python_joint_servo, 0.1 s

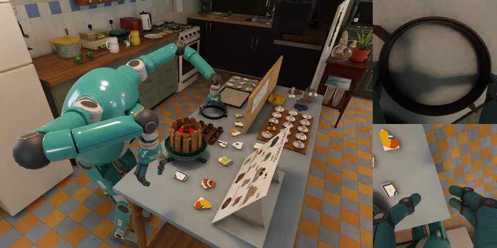R joints 92 105 -60 123 -71 91 -16, 375 -356 185, 1 0 -100, -52 -86 0, 45, tips 0 -32 145, 12 31 147, -12 31 147. L joints 110 85 -117 92 -74 57 -135, 487 435 1, 1 1 -100, -92 -40 -1, 126, tips 0 88 138, 12 -87 139, -12 -87 139. Torso joints 437. Base. Camera 622 -883 803, -19 80 -57, 97 24 1
right.servo_j([1.607, 1.824, -1.053, 2.149, -1.243, 1.583, -0.276])
right.gripper.move(0.045)
right.move_thumb(0.000, -0.032, 0.145)
right.move_index(0.012, 0.031, 0.147)
right.move_middle(-0.012, 0.031, 0.147)
left.servo_j([1.916, 1.488, -2.042, 1.613, -1.299, 1.001, -2.351])
left.gripper.move(0.126)
left.move_thumb(0.000, 0.088, 0.138)
left.move_index(0.012, -0.087, 0.139)
left.move_middle(-0.012, -0.087, 0.139)
torso.move(0.437)
base.move(0.000, 0.000, 0.000)

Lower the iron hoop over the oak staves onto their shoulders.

right.move_thumb(0.000, -0.031, 0.145)
left.servo_j([1.915, 1.488, -2.042, 1.613, -1.298, 1.001, -2.352])
left.move_thumb(0.000, 0.061, 0.148)
left.move_index(0.012, -0.065, 0.148)
left.move_middle(-0.012, -0.064, 0.148)
